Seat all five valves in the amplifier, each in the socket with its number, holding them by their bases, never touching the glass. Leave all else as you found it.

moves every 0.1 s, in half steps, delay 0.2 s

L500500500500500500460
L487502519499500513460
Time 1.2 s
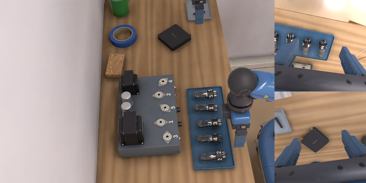C551 R523761543500600500503500400094e598726532 L541770419500600500502500400094e618731420

L468508551499500533460
L457510573500500547500
L452508580499500553460
L450506584500500554460
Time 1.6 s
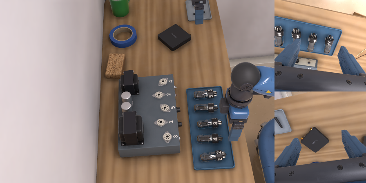C551 R522761543500600500503500400094e598726532 L536772426485599499503500400080e622731420

L448506585501502556460
L447506583500502557460
L448504585500500557464
L451504585500500557500
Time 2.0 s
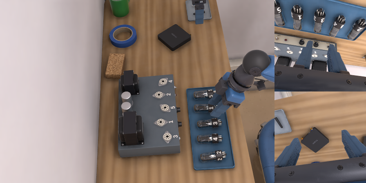C551 R523761543500600500503500400094e598726532 L525773444447585498502499400028e631732420

L452502584500502557500
L457500581500502554500
L462500574501502549500
L471500558501504536500
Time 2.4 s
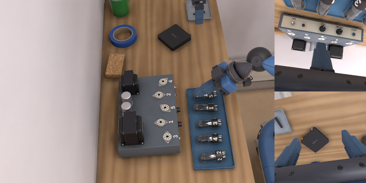C551 R523761543500600500503500400094e598726532 L514774462417556497503499400000e630732421

L485498531501504519500
hold
R502498499
L502500499
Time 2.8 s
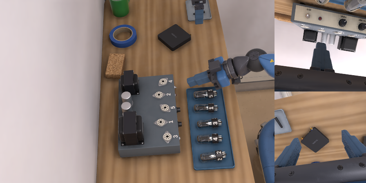C551 R522761543500600500503500400094e598726532 L509774472407537499501500400000e625731426

R500502500 L500504500
R500516500e500516500 L500516500e498516501
R500534500e500534500 L500532500e500534500
R500546500e502544499 L500546500e498544501
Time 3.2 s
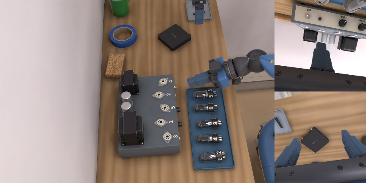C551 R523762543500600500503500400094e598726532 L509775472407536499501500400000e625731426

R500548500e503544500 L500548500e497542502
R500546500e503542500 L500546500e498540501
R500536500e500540500 L500536500e500540500
R503520500e497534500 L500520500e502534499
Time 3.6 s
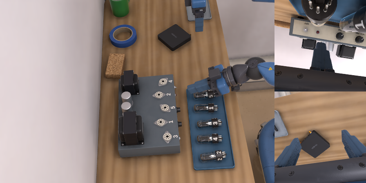C551 R522772543500600500503500400094e599734532 L509785472407537499501500400000e624739426

hold
R500500500
hold
hold
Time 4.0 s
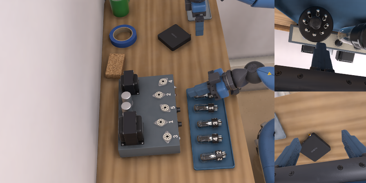C551 R523776543500600500503500400094e598741532 L509788472407537499501500400000e625746426

R500500500
L501500487500502500500
L497500462500508500500
L494500445500512500500
L495500439500514500500
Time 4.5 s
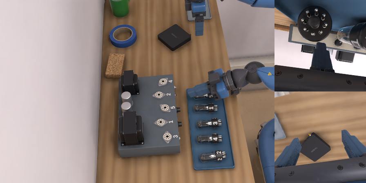C551 R523776543500600500503500400094e598741532 L509789471407537499501500400000e625746425

L498500452500510500500
L498498477
hold
hold
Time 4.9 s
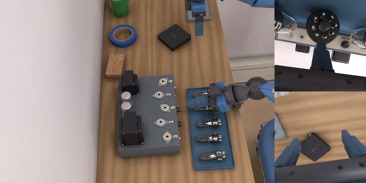C551 R523776543500600500503500400094e598741532 L508789459407537508492500400000e631746420

hold
L503500463500494500500
L507500428500486500500
L509500414500482500500
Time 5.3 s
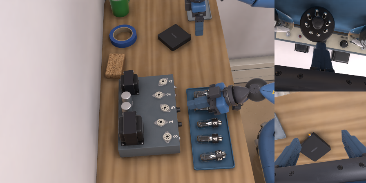C551 R523776543500600500503500400094e598741532 L508789459407537508492500400000e631746420

L510498421500484500500
L506500451500490500500
L501500484
L499500498498498501500
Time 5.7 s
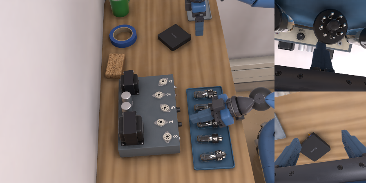C551 R523776543500600500503500400094e598741532 L509789442407537498503500400000e637746418

hold
hold
L497500475502506499500
L493500453502512499500
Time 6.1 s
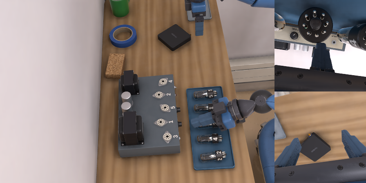C551 R523776543500600500503500400094e598741532 L509789440407537496505500400000e637746418

L493498453500512500500
L496498464498508501500
L495498469498508501500
L496500474500506500500
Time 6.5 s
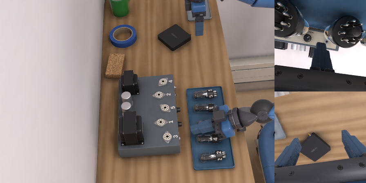C551 R523776543500600500503500400094e598741532 L508789433407537502498500400000e639746419

L497498482500504500500
hold
hold
hold
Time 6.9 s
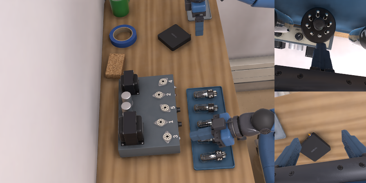C551 R523776543500600500503500400094e598741532 L508789428407537506494500400000e639746419

L504500465500492500500
L507500428500484500500
L509500414500482500500
L508500420500482500500
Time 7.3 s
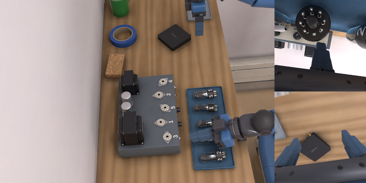C551 R523776543500600500503500400094e598741532 L508789425407537504496500400000e640746419

L505500449
hold
hold
hold
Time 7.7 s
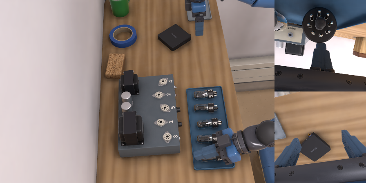C551 R523776543500600500503500400094e598741532 L509789409407537494507500400000e641746420

L504476519501500482540
L511456539502500462540
L517462547501500450540
L520480555503500443540
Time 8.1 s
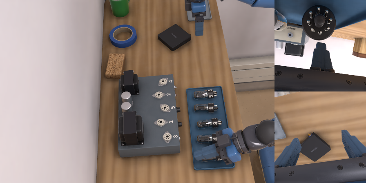C551 R523776543500600500503500400094e598741532 L510787411409542494506500400000e641746420

L521492559504500440500
L520498562504500440500
L522500561504502438500
L524502560504502438500
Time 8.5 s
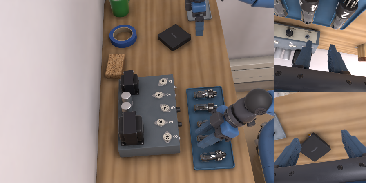C551 R523776543500600500503500400094e598741532 L514782422433574495507499400042e632746420

L525504558504502438500
L526506556504502438500
L522510548504500440500
L519514543504500440500
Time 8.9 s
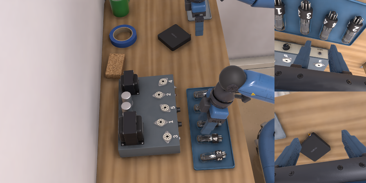C551 R523776543500600500503500400094e598741532 L519782435472596498506499400042e612744423

L516522533504502445500
L510526520503502453500
L506518508502500472500
hold
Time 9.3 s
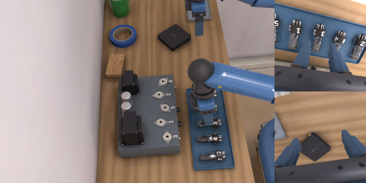C551 R523776543500600500503500400094e598741532 L523786444515599500505499400042e592736428

L503498500502500499500
hold
L503502500
L508514501500502490500
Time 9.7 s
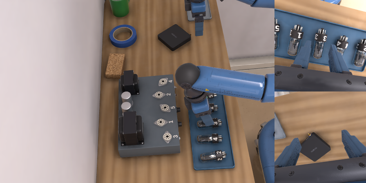C551 R522776543500600500503500400094e598741532 L524788445528596501505500400042e586733429

L516526501501502477500
L517532500502502476500
L514534499500500480500
L513530501500500483500
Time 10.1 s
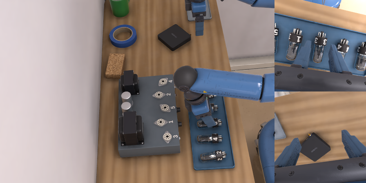C551 R523776543500600500503500400094e598741532 L526791445536593501504500400042e583731429

L510522500501500487460
L506512501501500494460
L503504500500500500460
L500500500
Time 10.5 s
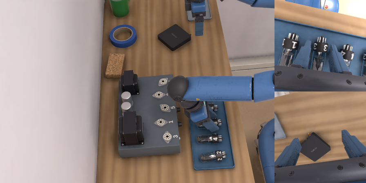C551 R523776543500600500503500400094e598741532 L528798445548588502504500400042e576726430

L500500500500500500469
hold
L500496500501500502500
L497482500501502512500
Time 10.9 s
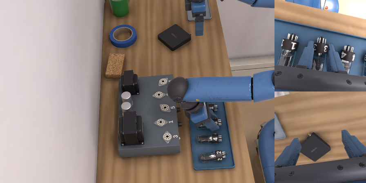C551 R523776543500600500503500400094e598741532 L529798445548587502504500400030e576726430

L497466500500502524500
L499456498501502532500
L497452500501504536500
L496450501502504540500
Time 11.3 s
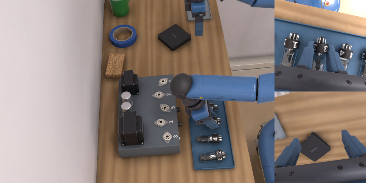C551 R522776543500600500503500400094e598741532 L528795445540592502503501400031e583731429

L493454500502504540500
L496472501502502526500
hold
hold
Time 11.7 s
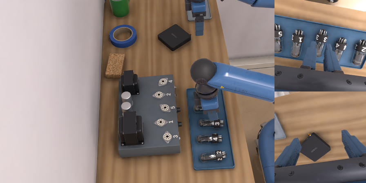C551 R523776543500600500503500400094e598741532 L527784445512599502499503400013e597739427

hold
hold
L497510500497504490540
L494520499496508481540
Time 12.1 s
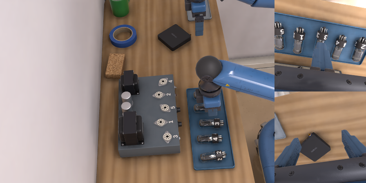C551 R523776543500600500503500400094e598741532 L527783445508600503499503400000e599740427

L493522500495510476540
L493520500496510478540
L496510501498506487529
L500502500499502496500
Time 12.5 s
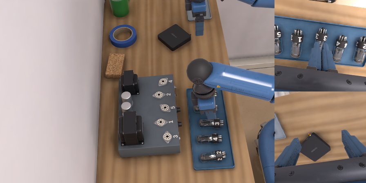C551 R523776543500600500503500400094e598741532 L526787445520598499495501400013e592736429

hold
hold
hold
hold
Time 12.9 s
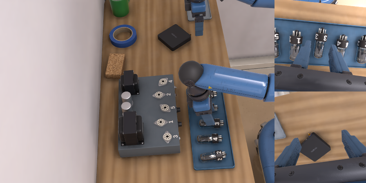C551 R523776543500600500503500400094e598741532 L525788445526597498492500400042e588734429

L507512500500500493500
L516526498500500483500
L519532499498500474500
L518532497497500472500
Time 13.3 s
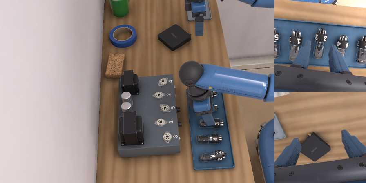C551 R523776543500600500503500400094e598741532 L526789445528596498492500400042e588734429

L513530498498500477500
L512526499499500486460
L507514500500500493460
L503502500499500498460
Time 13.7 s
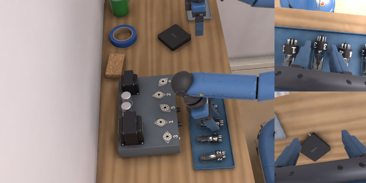C551 R523776543500600500503500400094e598741532 L530797445546589497492500400042e580728431

hold
hold
L500500500500500500490
L499498498501500502490
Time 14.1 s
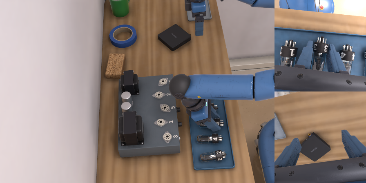C551 R523776543500600500503500400094e598741532 L530798445548587496492500400031e578727431

L497486500503500515490
L497470500503500528500
L500458500503500535500
L497452500503500538500
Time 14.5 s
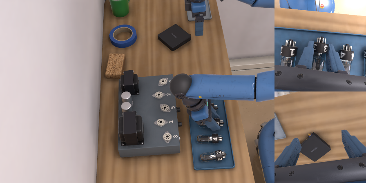C551 R522776543500600500503500400094e598741532 L530797445544590497492501400030e581730430

L494450499503502538500
L493452500503502535500
L494468502504500522500
L497488502501500509500
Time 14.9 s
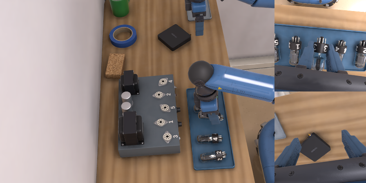C551 R523776543500600500503500400094e598741532 L529787445518598499491501400030e596738428

hold
hold
L493486493503500518500
L482476489504500536500
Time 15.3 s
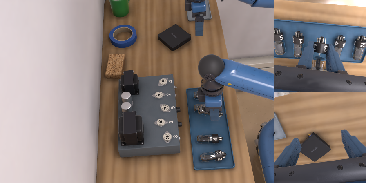C551 R523776543500600500503500400094e598741532 L528783445508600500491501400030e600740427

L470474480505502544500
L459476471504502546500
L445478461505500548500
L434480457505500548500
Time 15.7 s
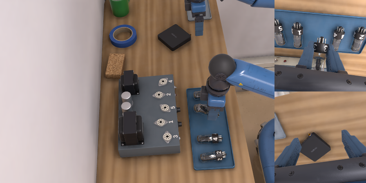C551 R523776543500600500503500400094e598741532 L524779443486599503490501401030e608743425

L425482455505500548500
L419484457504500549500
L416488467504502546500
L415492478506502545500
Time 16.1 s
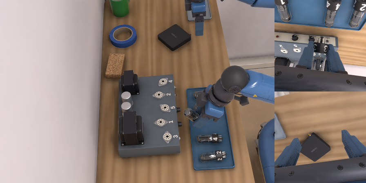C551 R523776543500600500503500400094e598741532 L510775434452588507489502401030e615745422

L416496490503500542500
L426500497503500535500
L456500500502500520500
hold
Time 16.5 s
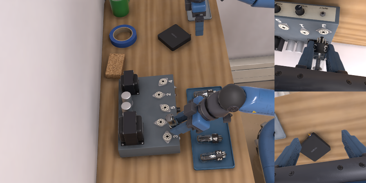C551 R523776543500600500503500400094e598741532 L492773428426567510488501401030e614745420

L498500501
hold
L501500502500500503500
L501506502501500512500
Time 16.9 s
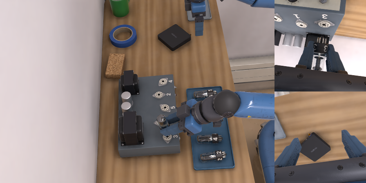C551 R523776543500600500503500400094e598741532 L486773428421560510488500401030e613744420

L503514500502502520500
L504516499504502522500
L506516498504500519500
L503514498
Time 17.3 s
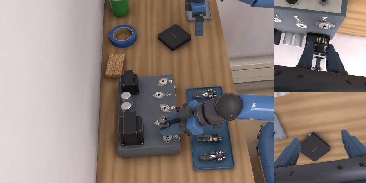C551 R523776543500600500503500400094e598741532 L486775428416553511487500401030e616745420

L503514500
L500510500498500501500
L500510500
L500508500
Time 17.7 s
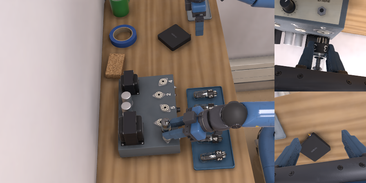C551 R523776543500600500503500400094e598741532 L487778428412546512487501401030e619745420

L500508500
L500510500
L501512502
L500512500502500499500
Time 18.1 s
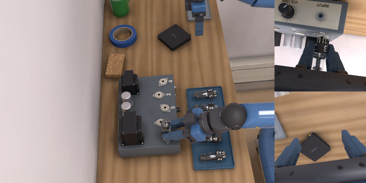C551 R523776543500600500503500400094e598741532 L487780428412545512487500401030e618745420

hold
hold
hold
L501518502499502496500
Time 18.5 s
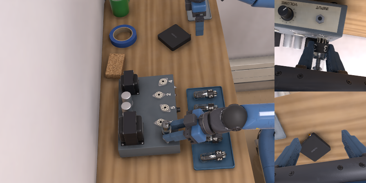C551 R523776543500600500503500400094e598741532 L487781428411545511487500401030e619745420

L501530502
L501538502500500493500
L501542502499502488500
L501544502
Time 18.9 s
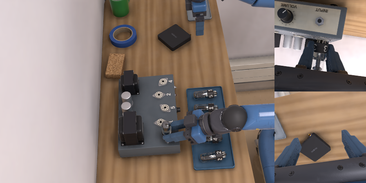C551 R523775543500600500503500400094e598741532 L487782428411544511488500401030e618745420

L501544502
L501524502500502493500
L501508502501502494500
L501498502500502497500
